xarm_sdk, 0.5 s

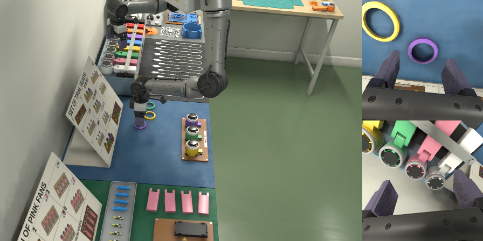R 150 -262 247, 0 -8 -100, -7 99 -8, 94. L 239 88 53, 0 0 -100, 63 78 0, 71. Base. Camera 1015 1210 1182, -52 -57 -64, -78 62 9
right.set_servo_cartesian([149.9, -261.5, 247.2, -175.7, -0.1, -176.0])
right.set_gripper_position(850)
left.set_servo_cartesian([238.8, 87.8, 52.5, -179.8, -0.2, 141.1])
left.set_gripper_position(642)
base.move(0.0, 0.0, 0.0)

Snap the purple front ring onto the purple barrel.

right.set_servo_cartesian([150.1, -261.2, 247.1, -175.8, -0.1, -176.0])
left.set_servo_cartesian([239.1, 87.4, 40.3, -179.9, 0.0, 141.1])
base.move(0.1, 0.0, 0.0)
